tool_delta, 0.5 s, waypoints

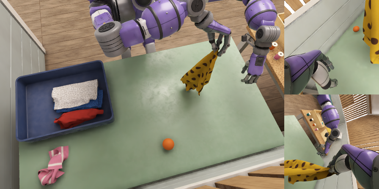R 301 639 441, 17 82 -55, 97 -5 23, 0, tips 11 45 124, 21 48 125, 2 50 127, -12 47 122. L 517 848 439, 3 100 2, 11 -2 99, 32, tips 15 -24 124, 21 -70 125, 4 -71 125, -13 -71 122. Base. Camera 1040, 1 93 37, 100 -1 0

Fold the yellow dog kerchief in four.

R523495533488504481500t507528488i498484492m503490494 L500500500500500500501t500500500i500500500m500500500r500500500 B500500500
